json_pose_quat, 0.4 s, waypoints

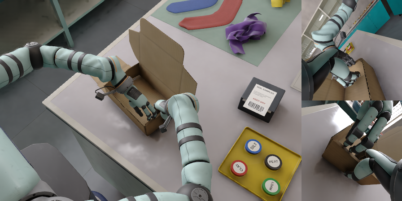R 515 -83 29, -1 -1 -100, 18 98 -1, 18, tips 13 24 103, 18 54 104, 7 55 103. L 461 -57 82, 5 -27 -96, -17 95 -27, 26, tips 13 -20 104, 18 -56 105, 3 -62 106. Base. Camera 140 -480 924, 37 44 -82, 71 -70 -6
{"right": {"position": [0.515, -0.083, 0.029], "rotation": [0.003, -0.089, -0.996, 0.007], "gripper": 0.018, "thumb": [0.013, 0.024, 0.103], "index": [0.018, 0.054, 0.104], "middle": [0.007, 0.055, 0.103]}, "left": {"position": [0.461, -0.057, 0.082], "rotation": [0.014, -0.090, 0.986, -0.138], "gripper": 0.026, "thumb": [0.013, -0.020, 0.104], "index": [0.018, -0.056, 0.105], "middle": [0.003, -0.062, 0.106]}, "base": [0.000, 0.000, 0.000]}

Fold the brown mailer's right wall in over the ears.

{"right": {"position": [0.519, -0.079, 0.034], "rotation": [-0.001, -0.089, -0.996, -0.032], "gripper": 0.053, "thumb": [0.013, 0.006, 0.105], "index": [0.018, 0.071, 0.105], "middle": [0.004, 0.072, 0.106]}, "left": {"position": [0.464, -0.055, 0.066], "rotation": [0.009, -0.094, 0.988, -0.122], "gripper": 0.024, "index": [0.019, -0.061, 0.106], "middle": [0.003, -0.054, 0.104]}}
